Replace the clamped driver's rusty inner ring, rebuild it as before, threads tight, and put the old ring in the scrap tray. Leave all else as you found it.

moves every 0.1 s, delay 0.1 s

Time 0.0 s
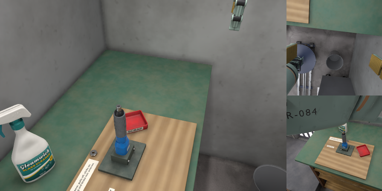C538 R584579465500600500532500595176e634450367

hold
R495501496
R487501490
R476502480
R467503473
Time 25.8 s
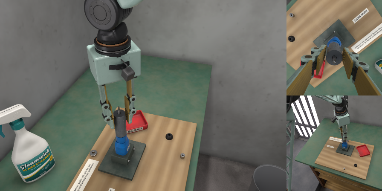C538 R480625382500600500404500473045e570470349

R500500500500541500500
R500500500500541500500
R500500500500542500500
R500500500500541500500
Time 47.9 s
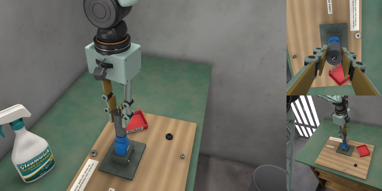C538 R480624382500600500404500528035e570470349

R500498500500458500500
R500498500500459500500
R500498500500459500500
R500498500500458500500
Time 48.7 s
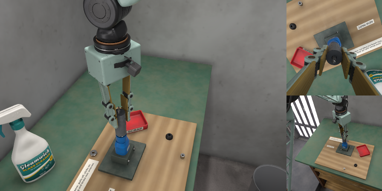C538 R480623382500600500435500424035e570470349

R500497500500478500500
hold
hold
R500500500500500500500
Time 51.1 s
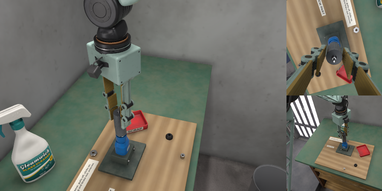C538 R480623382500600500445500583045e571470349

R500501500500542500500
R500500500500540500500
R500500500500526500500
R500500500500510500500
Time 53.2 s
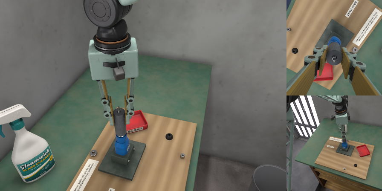C538 R480622382500600500404500473035e571470349

R500500500500458500500
R500500500500458500500
R500499500500460500500
R500500500500474500500
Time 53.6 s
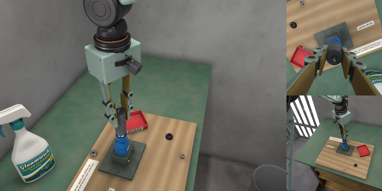C538 R480622382500600500437500422035e571470349

R500500500500490500500
hold
hold
R500488500500514500500
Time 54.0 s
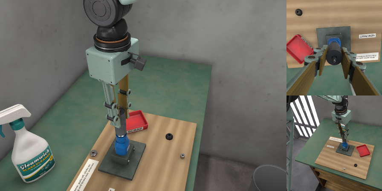C538 R480622382500600500450500413035e571470349

R500475500500527500500
R501458500500533500500
R500449500500534500500
R501444500500534499500
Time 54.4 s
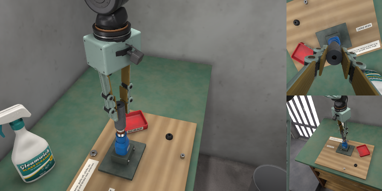C538 R480610382499600500422499438035e578465346

R500447500500533499500
R500460501499533499500
R503474502499534499500
R512495506499534499500
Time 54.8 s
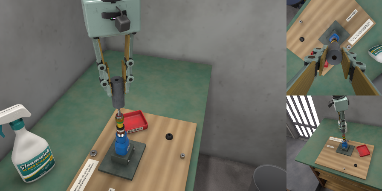C538 R481589382499600500401499489035e584461344

R522511510500533499500
R532525514500533500500
R538533517500533500500
R540538518500534500500
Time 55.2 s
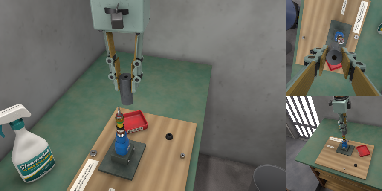C538 R491596386500600500405500531035e589458347

R539539518500533499500
R539539517501533499500
R539539517501533499500
R538540517501533499500
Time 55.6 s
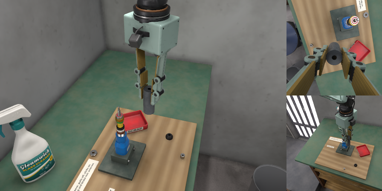C538 R507613394499600499432500573035e593458352

R537540517501533498500
R537541517501533498500
R537542516501533499500
R537542516501533499500
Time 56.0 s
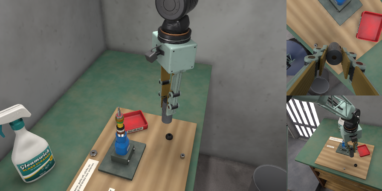C538 R523630401500600499474500597035e592460359

R536541516500533499500
R535541515500532499500
R532540514501529499500
R524534510501518499500
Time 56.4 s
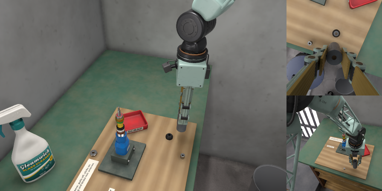C538 R540650408499600499526501596035e590465371

R514525506
R506514502501500499500
R501507500
hold
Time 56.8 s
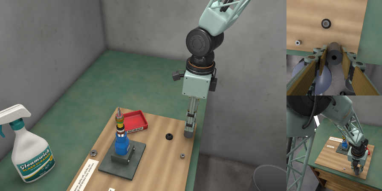C538 R544658409500600500532501595035e587469375

R500502500
hold
hold
R500500500
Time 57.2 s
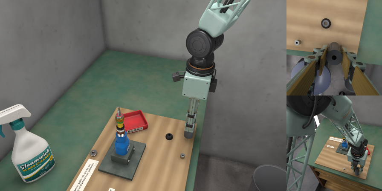C538 R544658409500600500532500595035e587469375

hold
hold
hold
R500500500500500500519
hold
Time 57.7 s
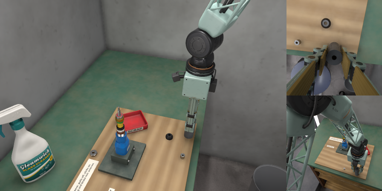C538 R544658409500600500531500595035e587469375

hold
hold
hold
hold
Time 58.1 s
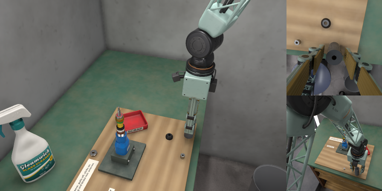C538 R544658409500600500531500595054e587469375

hold
R499491500
R499480500
R500464499
R500452500500500500494
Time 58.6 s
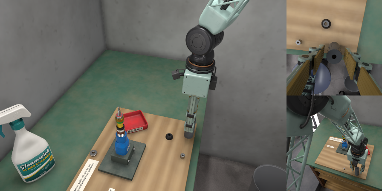C538 R544650409500600500531500595054e592464371

R499444499
R498443498
R490449490
R480454481
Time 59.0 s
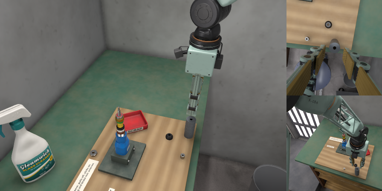C538 R542626408499600501532500595048e605454359

R469465472
R462475467
R456485466
R454491466
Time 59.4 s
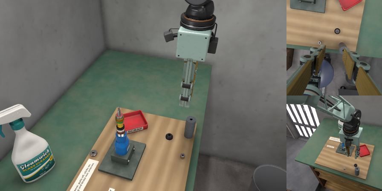C538 R527614395500600501532499595048e604453349

R451496468
R449499470
R446503475
R444505481
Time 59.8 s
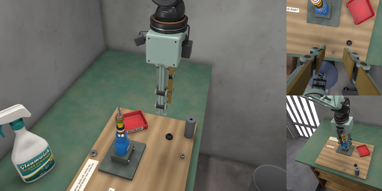C538 R509613384501600501532498595048e592457345

R443508489
R445509495
R455508501
R467506504
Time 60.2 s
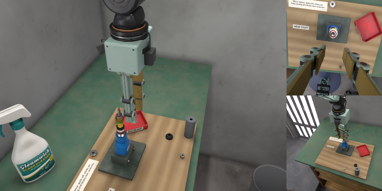C538 R487616380502600500532499595048e576466347

R482504505
hold
R499501501
hold
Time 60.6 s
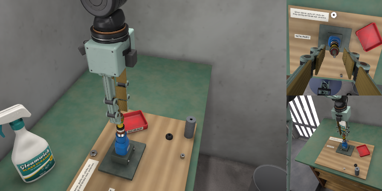C538 R480617382501600500531500595048e573468348

R500500500500500501460
R500500500500500500460
R500500500500500500460
R499501500500500500460
